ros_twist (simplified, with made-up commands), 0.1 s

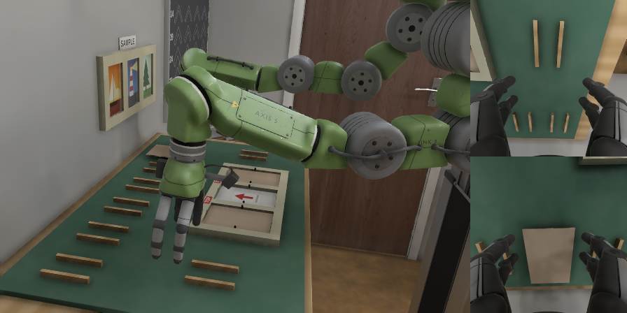R 655 -283 60, 2 0 -100, 1 100 0, 106, tips 18 -61 147, 18 61 147, -18 61 147, -18 -61 147. L 523 301 96, 7 0 -100, 0 100 0, 108, tips 18 62 147, 18 -61 147, -18 -62 147, -18 62 147. Base. Camera 352 924 489, 12 -93 -35, -99 -15 7

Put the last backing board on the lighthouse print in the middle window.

right_twist: {linear: {x: -0.006, y: 0.005, z: -0.024}, angular: {x: 0.00, y: 0.00, z: 0.00}}
right_gripper: {position: 0.106}
right_thumb: {thumb_x: 0.000, thumb_y: 0.000, thumb_z: 0.000}
right_index: {index_x: 0.000, index_y: 0.000, index_z: 0.000}
right_middle: {middle_x: 0.000, middle_y: 0.000, middle_z: 0.000}
right_ring: {ring_x: 0.000, ring_y: 0.000, ring_z: 0.000}
left_twist: {linear: {x: 0.000, y: 0.000, z: 0.000}, angular: {x: 0.00, y: 0.00, z: 0.00}}
left_gripper: {position: 0.107}
left_thumb: {thumb_x: 0.000, thumb_y: 0.000, thumb_z: 0.000}
left_index: {index_x: 0.000, index_y: 0.000, index_z: 0.000}
left_middle: {middle_x: 0.000, middle_y: 0.000, middle_z: 0.000}
left_ring: {ring_x: 0.000, ring_y: 0.000, ring_z: 0.000}
cmd_vel: {linear: {x: 0.000, y: 0.000}, angular: {z: 0.00}}
